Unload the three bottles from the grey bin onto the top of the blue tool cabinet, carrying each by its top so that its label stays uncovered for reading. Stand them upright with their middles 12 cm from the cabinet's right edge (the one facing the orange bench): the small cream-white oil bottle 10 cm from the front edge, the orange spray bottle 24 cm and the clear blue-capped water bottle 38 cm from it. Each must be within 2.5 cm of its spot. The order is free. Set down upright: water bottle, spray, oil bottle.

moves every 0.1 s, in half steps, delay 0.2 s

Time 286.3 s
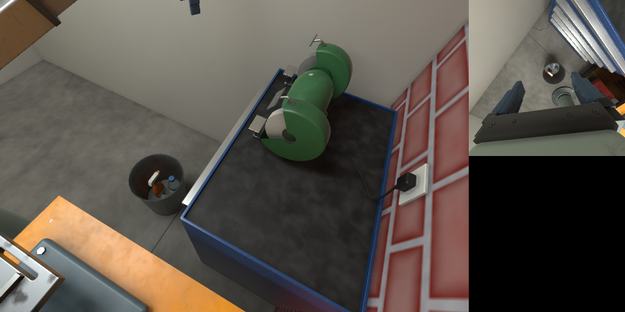C557 R470589446506600498543496410094e448540434

hold
R498508499501500498500
R493520496506500492500
R487540491511500485500
R480560486517502477500
R475578481520502472500
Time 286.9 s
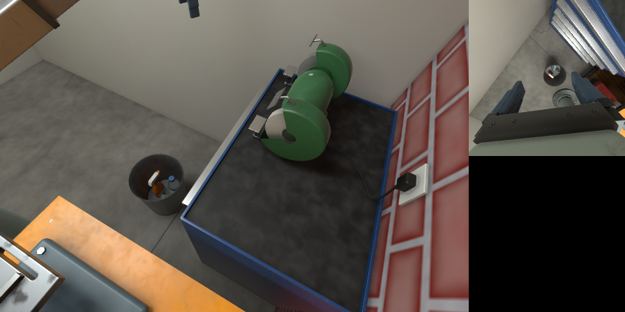C557 R469592446510600501543497410094e446542432

R470586479521500470500
R470592477523500470500
R467594475523500470500
R467596473520500472500
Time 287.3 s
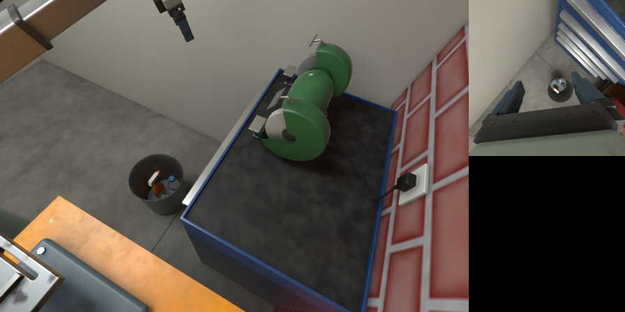C557 R463609442530594515542501409094e430559421

R463598474517500477500
R465594474514502482500
R463596474513502485500
R460600473510500489500
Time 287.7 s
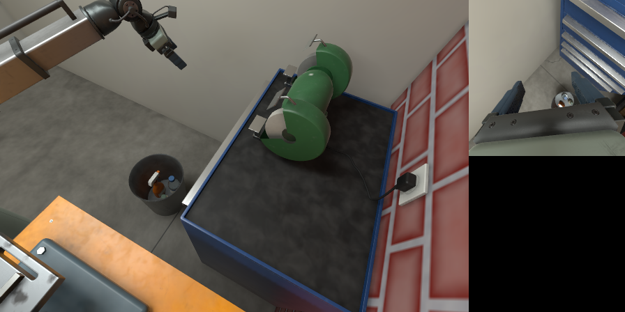C557 R456630436547584528542506410094e411584407

R462598472506502492500
R462600472505504495500
R460598473506504499500
R460600471504504501500
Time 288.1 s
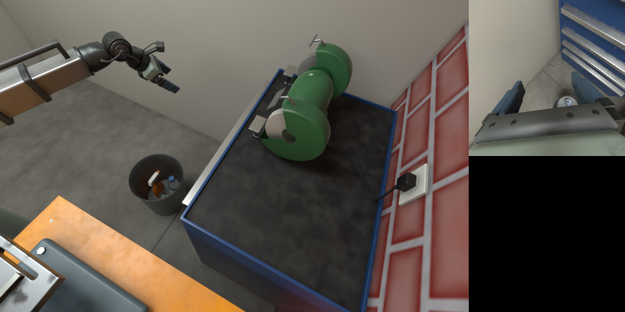C557 R448651430554578532542509409094e398606398

R460600471500504502500
R460602473500506502500
R460600473500508502500
R460602471499510502500
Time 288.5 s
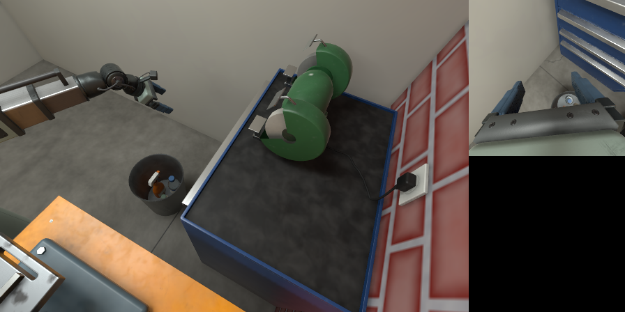C557 R439673424555577532539511408094e389625391

R460604471499510502472
R462602472499510502500
R460604473497512503500
R462600472497514503500
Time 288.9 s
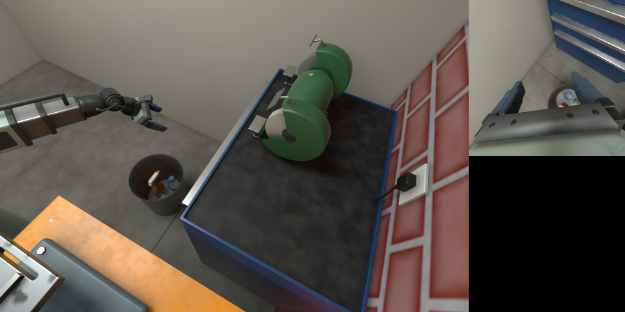C557 R430695418556578529532512406094e380643387

R462604472496516501500
R462604472496518501500
R465602474496518499500
R467602473493520498500
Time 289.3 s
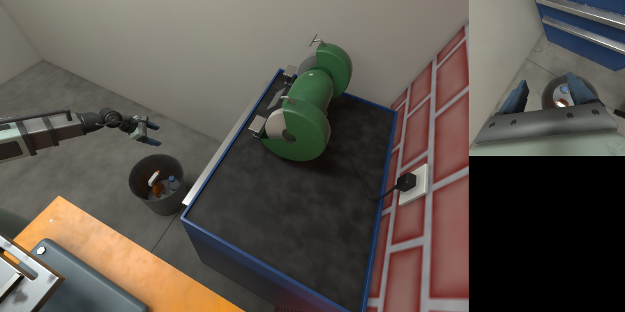C557 R422718413558579521521510403073e372662386

R467604473493522498500
R471606476493522498500
R476608477493522498500
R485606479493520498500
